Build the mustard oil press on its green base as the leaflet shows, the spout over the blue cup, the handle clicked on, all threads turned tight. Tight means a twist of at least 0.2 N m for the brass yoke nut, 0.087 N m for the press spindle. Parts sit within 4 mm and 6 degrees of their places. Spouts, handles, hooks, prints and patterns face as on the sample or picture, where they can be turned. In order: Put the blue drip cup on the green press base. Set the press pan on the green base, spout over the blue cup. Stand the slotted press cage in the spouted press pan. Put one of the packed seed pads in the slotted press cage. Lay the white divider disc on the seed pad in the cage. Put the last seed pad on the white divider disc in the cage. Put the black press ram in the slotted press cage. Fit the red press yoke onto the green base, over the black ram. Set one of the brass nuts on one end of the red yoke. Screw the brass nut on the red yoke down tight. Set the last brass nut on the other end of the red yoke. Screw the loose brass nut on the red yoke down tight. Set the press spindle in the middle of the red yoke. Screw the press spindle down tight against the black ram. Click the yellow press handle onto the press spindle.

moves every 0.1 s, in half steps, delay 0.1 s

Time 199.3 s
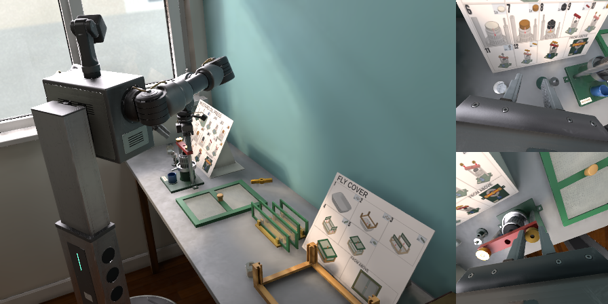C525 R444706717501600500503500400027e487612684 L411719792567574499499500400040e316629777

R497504501502614501500e500502500
R497504501502614501500
R496504502502612501500e500502500
R496504502502614501500e500498500
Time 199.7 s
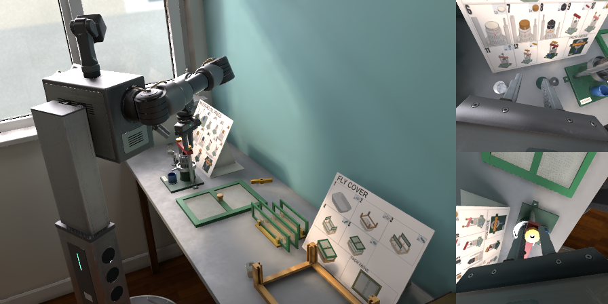C525 R444706717501600500432500427027e488612684 L411719792567574499499500400040e316629777

R496504502502612501500
R496504502502612501500
R498504503503606499500e507520497
R498504503503572499500
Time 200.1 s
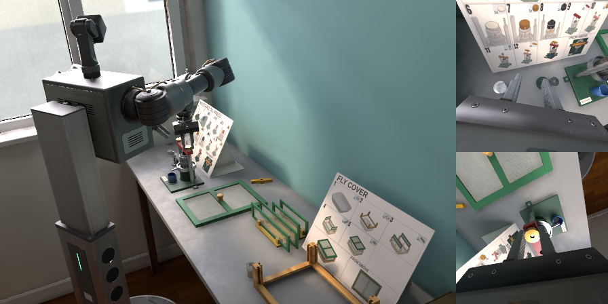C525 R444706717500600499400500494027e488614683 L411719792567574499499500400040e316629777

R499504504503532499500
hold
hold
R501504506503486499514
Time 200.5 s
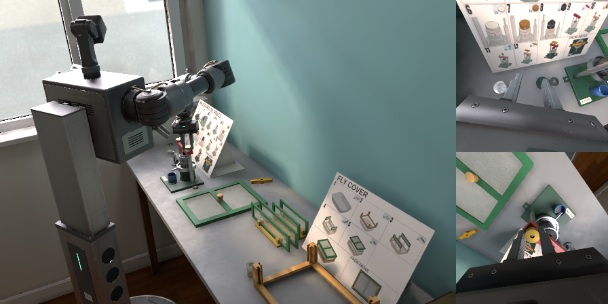C525 R444706717500600500401500516027e488615683 L411719792567574499499500400040e316629777

R500504507501466498500
R500504507501434498500
R501504506500406500500e492484504
R502500501502390501500
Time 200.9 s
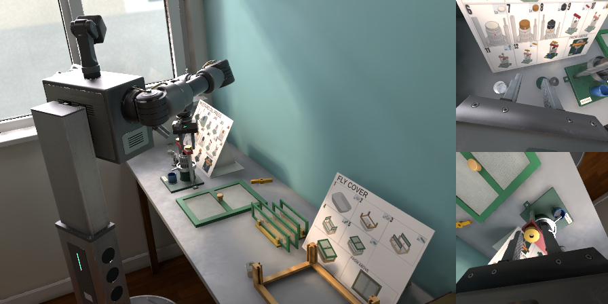C525 R444707718501600500401501485041e487613684 L411719792567574499499500400040e316629777

R501498498502384501500
R499500497500384500500e489474505
R498500499500386500500
R499500502500386500500
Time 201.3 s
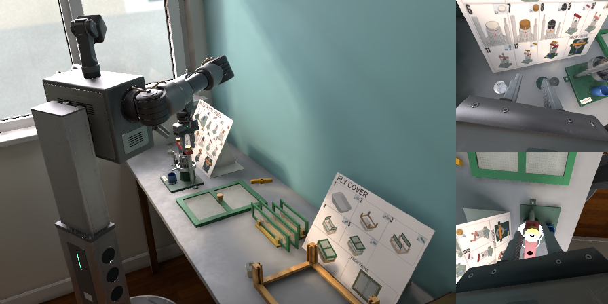C525 R444707717500600500442500419041e486608685 L411719792567574499499500400040e316629777

R500500500500386500500
R501498498501386498500e488472504
R499498497500386500500
R501498498500384500500
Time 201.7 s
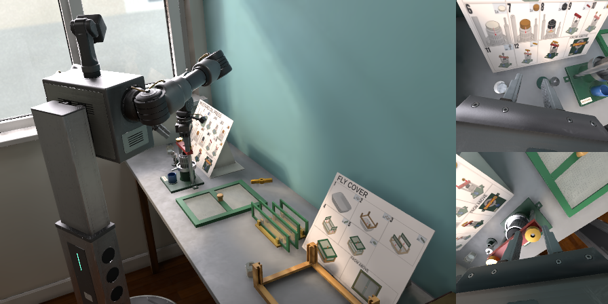C525 R444707717500600500517500401041e484604685 L411719793567574499499500400040e316629777

R500500500500386500500
R500500500500386500500e481476506
R500500500500384500500
R500500500500386500500
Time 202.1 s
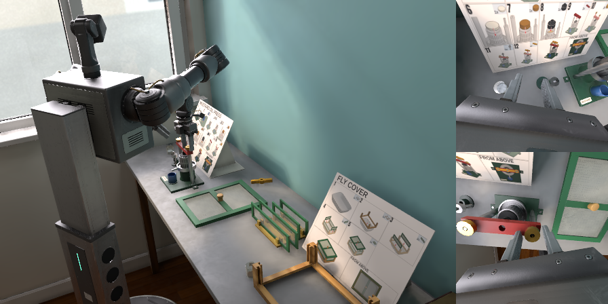C525 R444707717500600500582500443041e481599686 L411719792567574499499500400040e316629777

R500500500500386500500
R500500500500384500500e479476505
R500500500500386500500e492488502
R500500500500384500500
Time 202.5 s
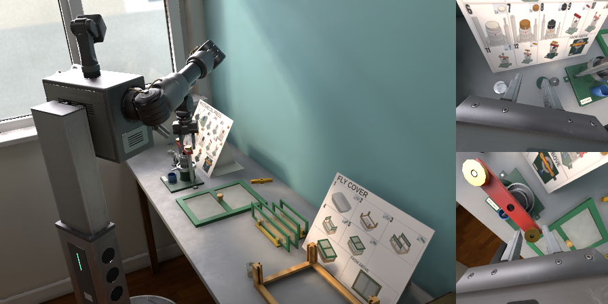C525 R444707718500600500598500519041e478595687 L411719792567574499499500400040e316629777

R500500500500384500500e503502499
R501498498500386500500e500500500
R501500498500386500500e500500500
R500500500500384500500e504500498
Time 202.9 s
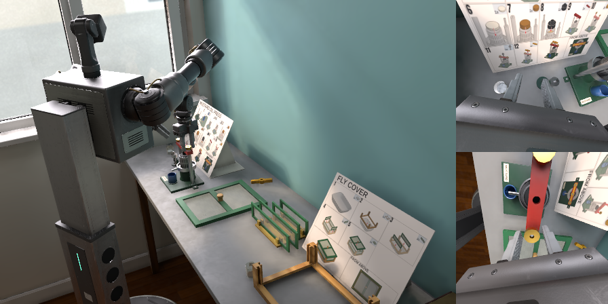C525 R444707717500600500555500584041e478595687 L411719792567574499499500400040e316629777

R500500500500394500500
R500500500500430500500
R500500500500470500500
hold
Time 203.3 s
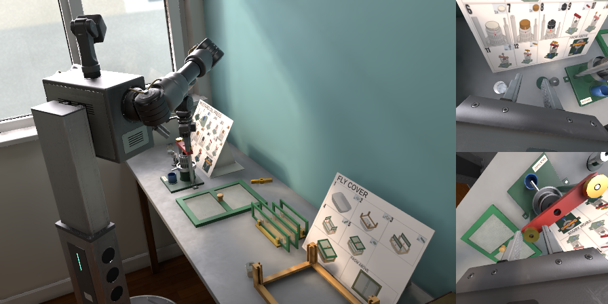C525 R444707718500600500497500600041e477595687 L411719792567574499499500400040e316629777

hold
R501496498500516500481
R501494498500534500500
R501496498500566500500
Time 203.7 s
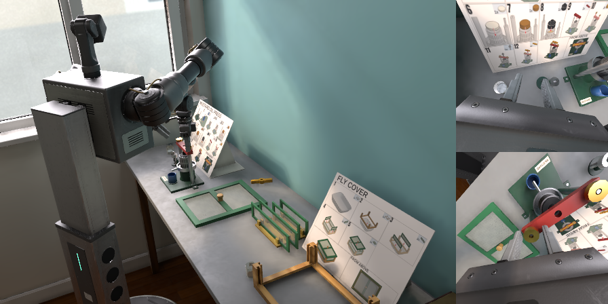C525 R444707718500600500503500600041e478595687 L411719792567574499499500400040e316629777

R500498500500594500500
R501500503500612500500
R501500503502616501500
R501500503503614499492
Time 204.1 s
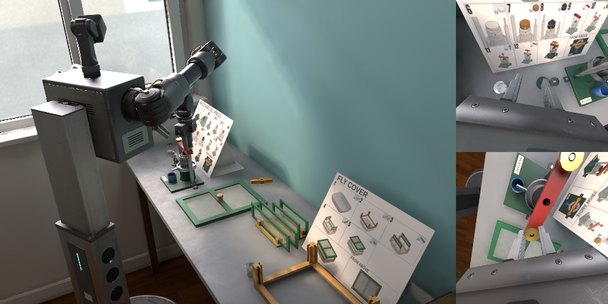C525 R444706717500600500563500578027e481600686 L411719792567574499499500400040e316629777

R501500503500616500500e511522498
R501500503500614500500
R501500503501616498500
R501500503501614498500
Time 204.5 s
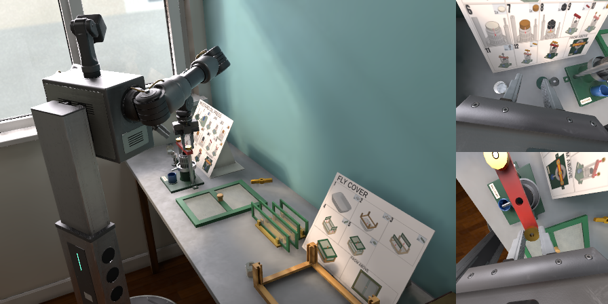C525 R444706717500600500600500510027e484604685 L411719792567574499499500400040e316629777

R501500503500616500500e509520497
R501500503501616498500
R502500501501614498500
R502500501500614500500
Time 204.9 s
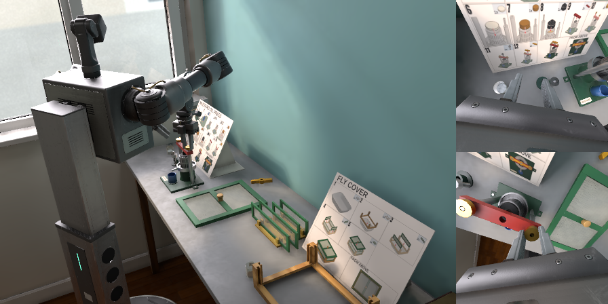C525 R444706717500600500577500436027e486609684 L411719792567574499499500400040e316629777

R502500501500616500500e507520497
R502500501501616498500
R502500501501616498500e503498499
R502500501500616500500e500496500
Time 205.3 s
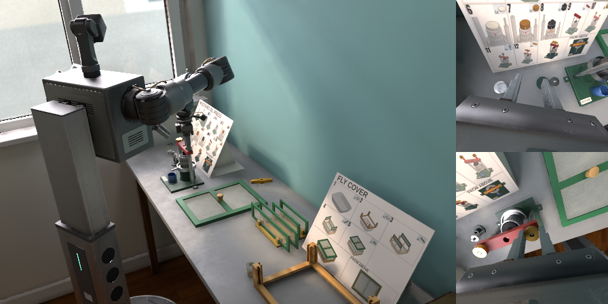C525 R444707717500600500507500400027e487612684 L411719792567574499499500400040e316629777

R502500501500614500500e500496500
R502500501501614498500e500494500
R502500501501614498500
R502500501500614500500e500502500
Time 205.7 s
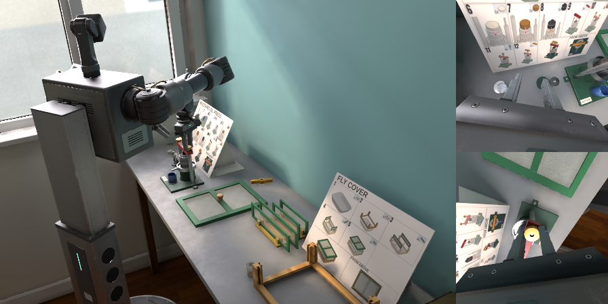C525 R444707717500600500434500425027e487612684 L411719792567574499499500400040e316629777

R502500501500614500500e500494500
R502500501501614498500
R502500501501610498500e503506499
R502500501500572500500
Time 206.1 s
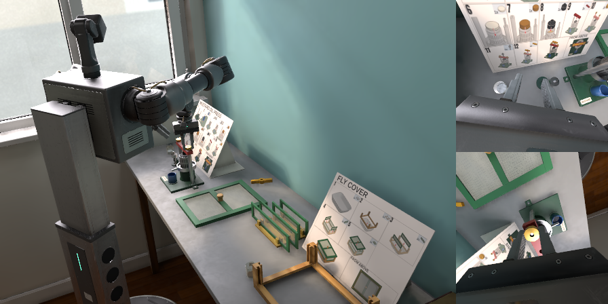C525 R444707717500600500400500494027e488613684 L411719792567574499499500400040e316629777

hold
R502500501501506498500
hold
hold
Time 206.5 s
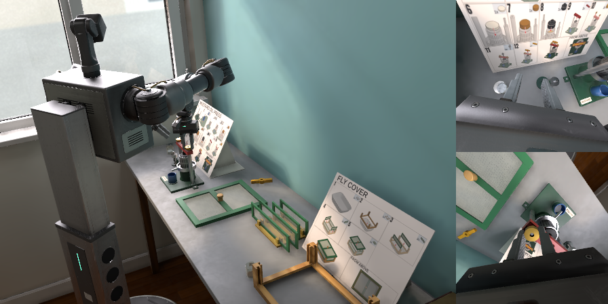C525 R444707717500600500401500517027e488613684 L411719792567574499499500400040e316629777

hold
R502500501500484500514
R502500501500466500500
R500500500500434500500
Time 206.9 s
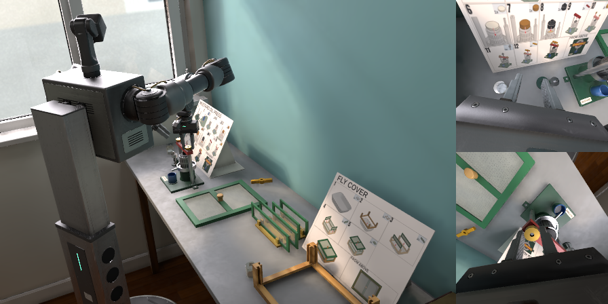C525 R444707718500600500400500507041e488612684 L411719792567574499499500400040e316629777

R498500499501404498500
R498500499501388498500e493476503
R498500499500386500500
R501498498498386499500
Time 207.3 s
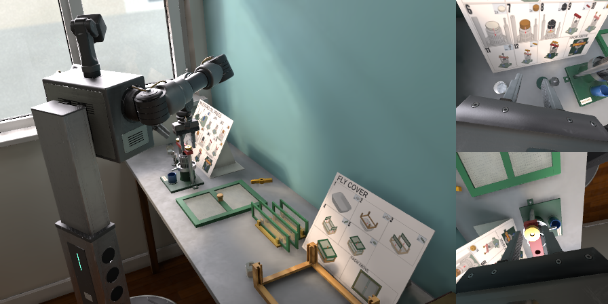C525 R444707718500600501419500441041e486609684 L411719792567574499499500400040e316629777

R501500498498384499500e487472505
R500500500500384500500
R500500500500384500500
R500498500500386500500
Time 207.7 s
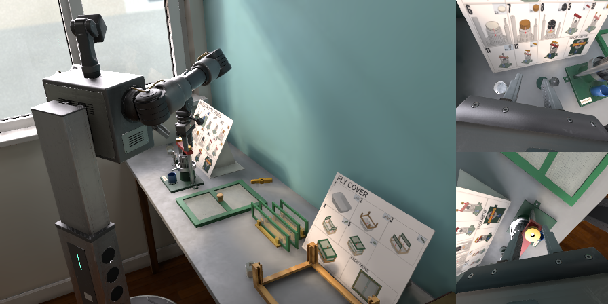C525 R444707718500600500487500401041e484604685 L411719792567574499499500400040e316629777

R500500500500386500500e485476504
R500500500500386500500
R500500500500384500500
R500498500500386500500
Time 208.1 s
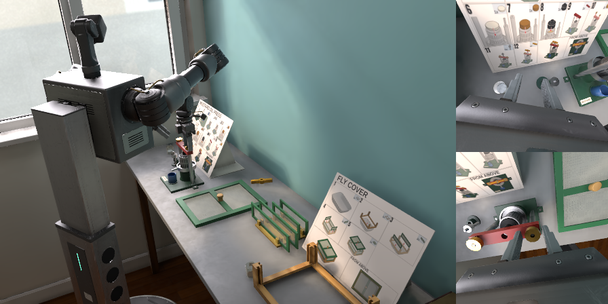C525 R444707718500600500562500421041e481599686 L411719792567574499499500400040e316629777

R498498499500386500500e482474505
R501500498500386500500
R500500500500386500500e492486502
R500500500500386500500
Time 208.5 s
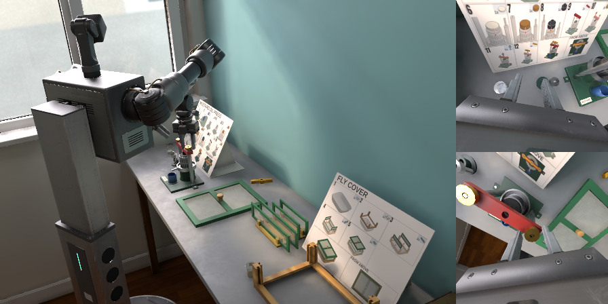C525 R444707718500600500599500489041e478596687 L411719792567574499499500400040e316629777

R500500500500386500500e497496501
R501500498500386500500e503504499
R501500498500386500500
R500498500500384500500e503504499
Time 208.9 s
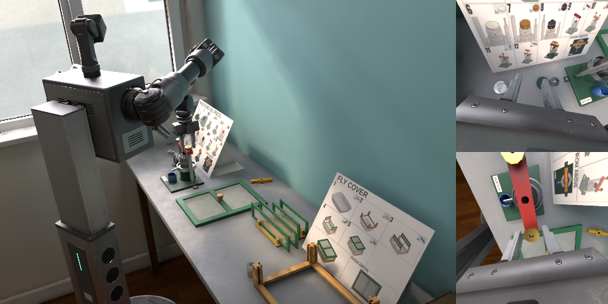C525 R444707717500600500578500563041e478595687 L411719792567574499499500400040e316629777

R500498500500384500500
R498500499500384500500e503504499
R500500500500392500500e503504499
R500500500500430500500
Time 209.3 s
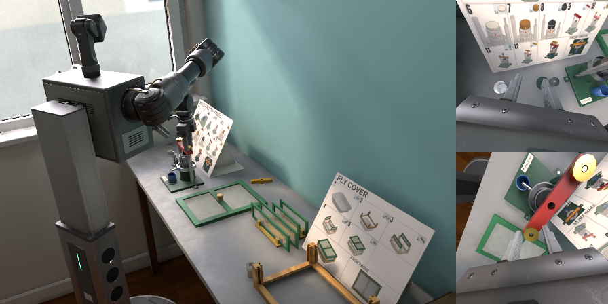C525 R444707718500600500510500600041e478596687 L411719792567574499499500400040e316629777

R501500498500472500500
hold
R500500500
hold
R500500500500508500481
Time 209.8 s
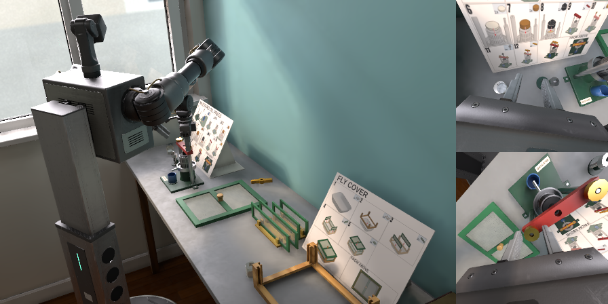C525 R444707718500600500497500600041e478596687 L411719792567574499499500400040e316629777

R500500500500522500500
R500500500500548500500
R500500500500582500500
R499500502503604499500
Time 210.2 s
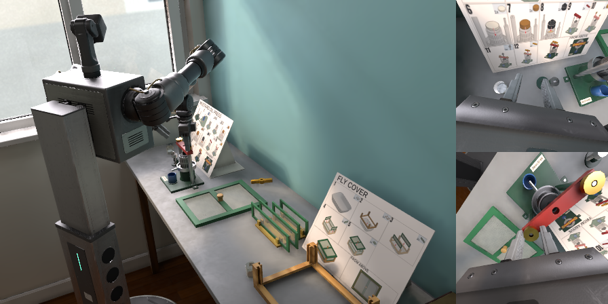C525 R444707717500600500520500598027e480598686 L411719792567574499499500400040e316629777

R499500502502614501500
R499500502502616501492e516518494
R501500503503616499500
R501500503501616498500
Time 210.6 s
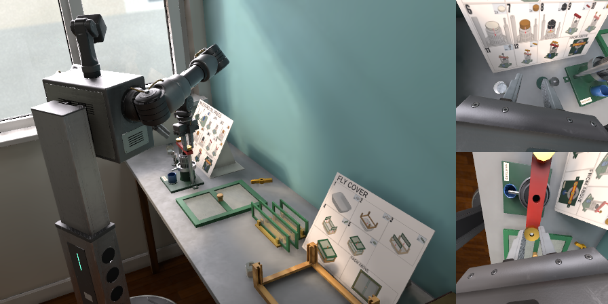C525 R444707717500600500583500555027e483602685 L411719792567574499499500400040e316629777

R501500503502614501500
R501500503503614499500
R501500503501614498500
R501500503501614498500e506520499
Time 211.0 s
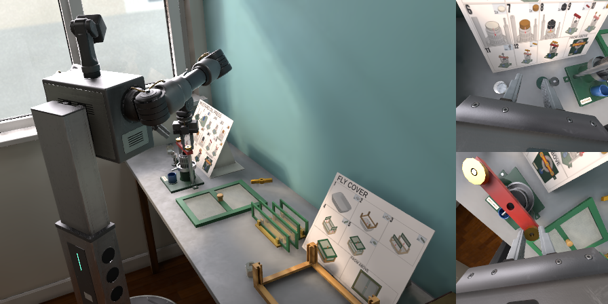C525 R444707717500600500598500480027e486607685 L411719792567574499499500400040e316629777

R502500504501616498500
R502500504501616498500
R502500504501616498500
R503500502501616498500e503508499
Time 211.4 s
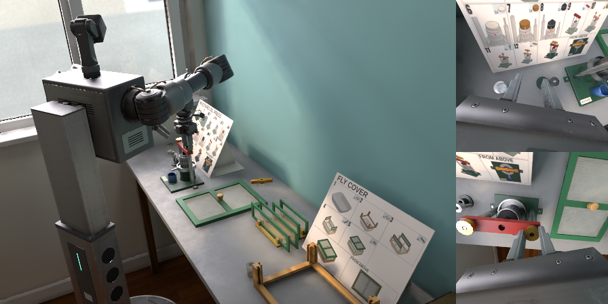C525 R444707717500600500554500416027e487612684 L411719792567574499499500400040e316629777

R503500502501616498500e496494502
R503500502501614498500
R503500502500614500500e497500501
R503500502500616500500e500494500
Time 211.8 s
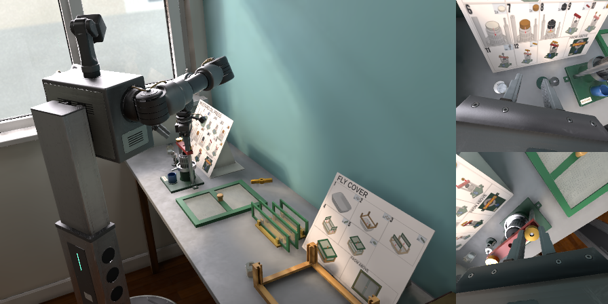C525 R443707717500600500477500403027e487612684 L410719792567574499499500400040e316629777

R502500501501614498500
R503500499500614500500e497502501
R503500499500616500500e500494500
R503500499500616500500
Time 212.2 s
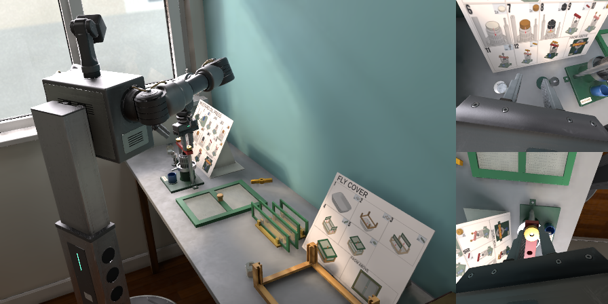C525 R444707718500600500415500448027e487612684 L411719792567574499499500400040e316629777

R503500499500614500500
R503500499500592500500e504514498
R500500500500548500500
hold
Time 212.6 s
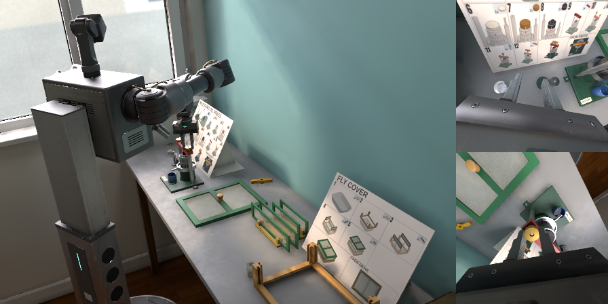C525 R444707718500600500401500515027e488614684 L411719792567574499499500400040e316629777

R500500500500502500500
hold
hold
R500500500500484500514
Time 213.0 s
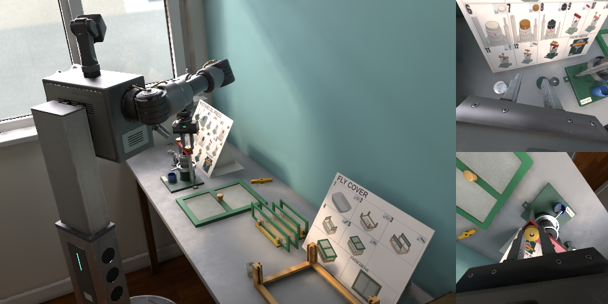C525 R444707718500600500401500517027e488614684 L411719792567574499499500400040e316629777

R500500500500466500500
R500500500500434500500
R501500498500406500500
R500498500500390500500e493474503
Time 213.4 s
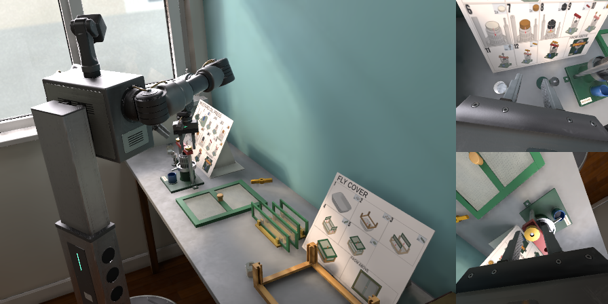C525 R444707718500600500403500476041e487613684 L411719792567574499499500400040e316629777

R500498500500386500500
R498498499500384500500
R498500499500384500500e487476505
R501500498501384498500
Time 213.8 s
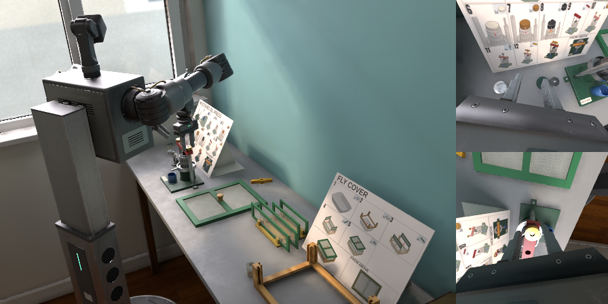C525 R444707717500600500449500414041e485608685 L411719792567574499499500400040e316629777

R500500500500386500500
R500500500500386500500
R500500500500386500500e484476506
R500498500500386500500
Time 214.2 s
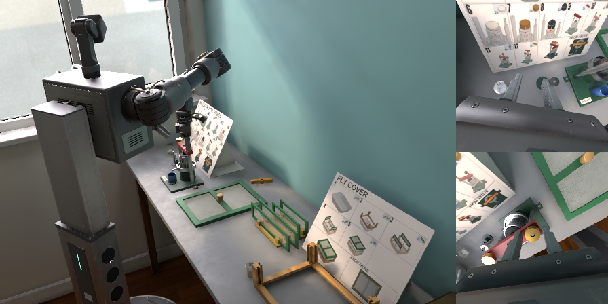C525 R444707718500600500526500403041e483603685 L411719792567574499499500400040e316629777

R500498500500386500500
R501500498500386500500e486474503
R501500498500386500500
R500500500500386500500
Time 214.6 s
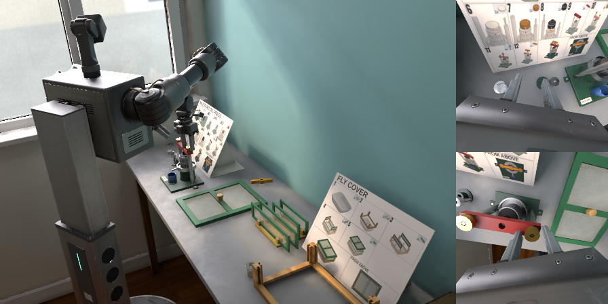C525 R444707717500600500587500451041e480598686 L411719792567574499499500400040e316629777

R500500500500386500500
R500500500500386500500e494492501
R500500500500384500500
R500500500500384500500e500500500
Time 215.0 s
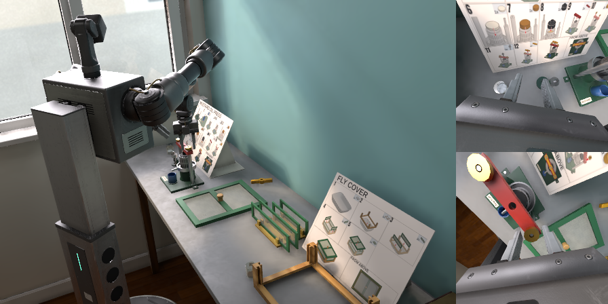C525 R444707718500600500596500528041e478596687 L411719792567574499499500400040e316629777

R500498500500386500500e500500500
R500498500500386500500
R500500500500386500500e500500500
R498500499500386500500
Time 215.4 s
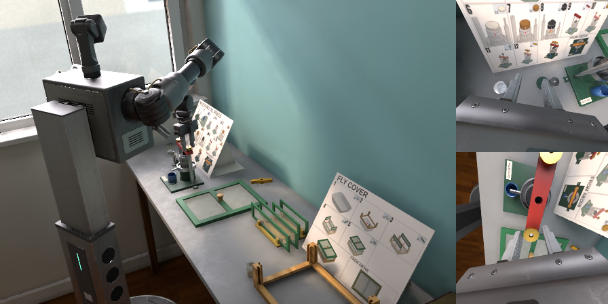C525 R444707718500600500548500588041e478595687 L411719792567574499499500400040e316629777

R501500498500392500500e500500500
R501498498500430500500
R501500498500470500500
R500500500
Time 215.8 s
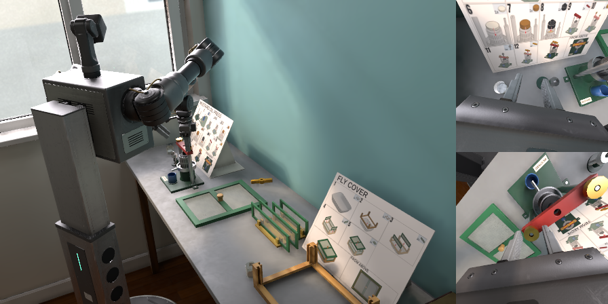C525 R444707717500600500499500600041e477595687 L411719792567574499499500400040e316629777

hold
hold
R500500500500514500481
R500500500500534500500
R500500500500566500500
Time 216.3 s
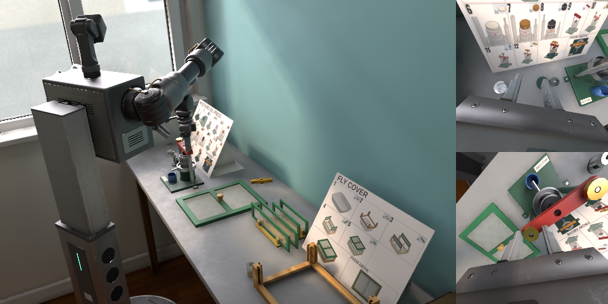C525 R444707718500600500504500600041e478595687 L411719792567574499499500400040e316629777

R500500500500596500500
R501500503502612501500
R501500503503616499500
R501500503501614498492
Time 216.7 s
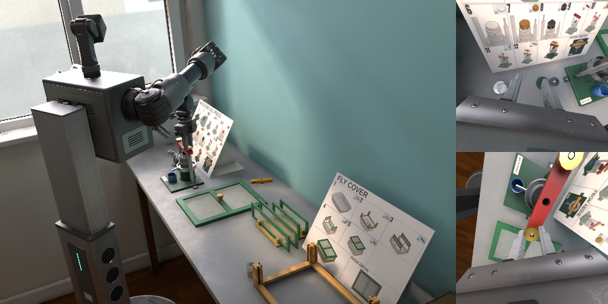C525 R444707717500600500564500577027e482600686 L411719792567574499499500400040e316629777

R501500503500614500500
R501500503503614499500
R501500503501616498500e512518496
R501500503500616500500
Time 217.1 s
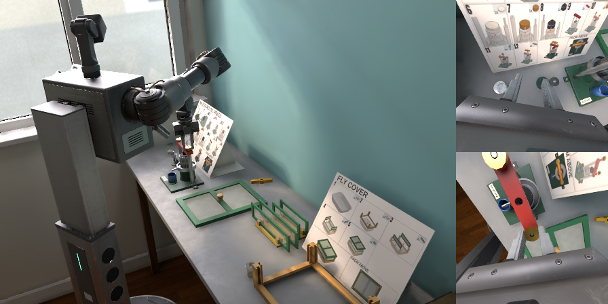C525 R444707717500600500600500509027e484605685 L411719792567574499499500400040e316629777

R501500503501616498500
R501500503501614498500
R501500503501614498500e509518497
R502500501501614498500
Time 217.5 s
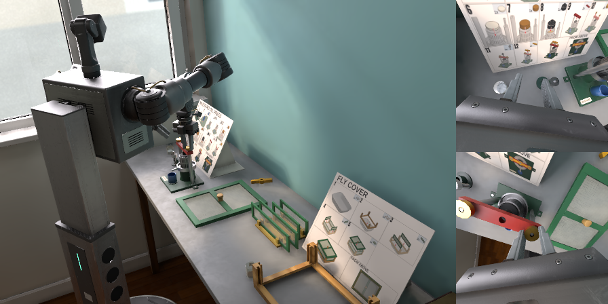C525 R444707717500600500576500435027e486610684 L411719792567574499499500400040e316629777

R502500501501614498500
R502500501501614498500e507514497
R502500501501616498500e496496502
R502500501501614498500
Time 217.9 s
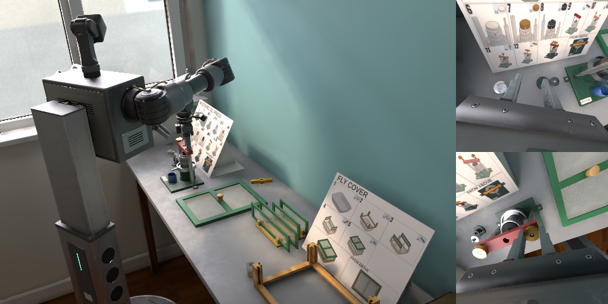C525 R444707717500600500507500400027e487612684 L411719792567574499499500400040e316629777

R502500501500614500500e500494500
R502500501500614500500e493492503
R502500501500616500500
R502500501500616500500e500500500
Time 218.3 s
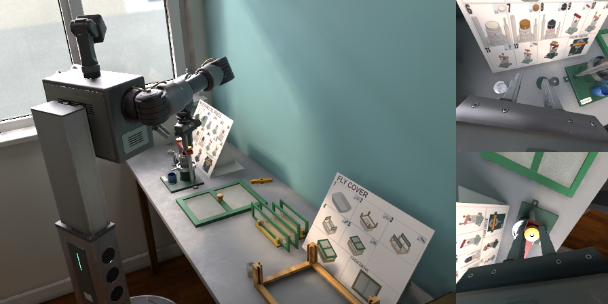C525 R444707717500600500434500425027e487612684 L411719792567574499499500400040e316629777

R502500501500614500500e496496502
R502500501500614500500
R502500501500608500500
R502500501500570500500
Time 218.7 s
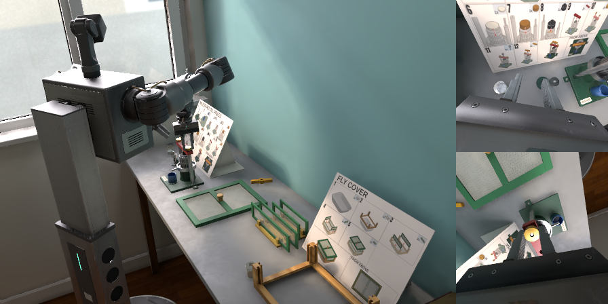C525 R444707717500600500400500495027e488614684 L411719792567574499499500400040e316629777

R502500501500530500500
hold
hold
hold
